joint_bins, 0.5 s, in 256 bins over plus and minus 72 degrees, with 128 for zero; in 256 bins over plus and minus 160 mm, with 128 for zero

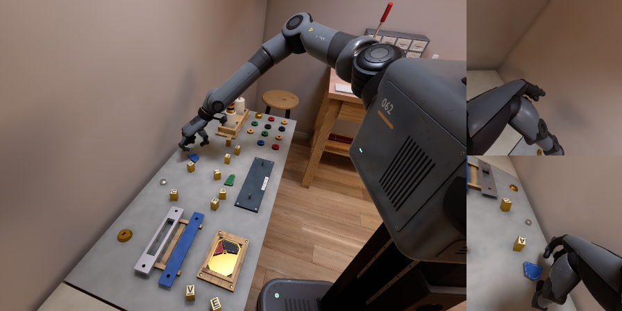R joints 67 83 -105 92 113 -13 -19, 564 -424 909, -2 -1 -100, 91 42 -3, 29, tips 17 15 108, 27 77 109, 6 44 75, -13 40 67. L joints -20 63 29 116 -76 37 -120, 517 308 1289, 45 -88 -16, -86 -47 19, 96, tips 17 13 122, 29 -106 123, 6 -107 125, -18 -107 121. Torso joints 774. Base. Camera 406 326 1519, 0 -76 -65, -100 -4 5

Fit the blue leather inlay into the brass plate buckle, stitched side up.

121 126 137 122 135 124 119 77 128 128 128 128 128 128 128 128 128 128 128 128 128 128 128 128 128 128 128 255 128 128 128 128 128 128 128 128 128 128 128 128 128 128 128 128
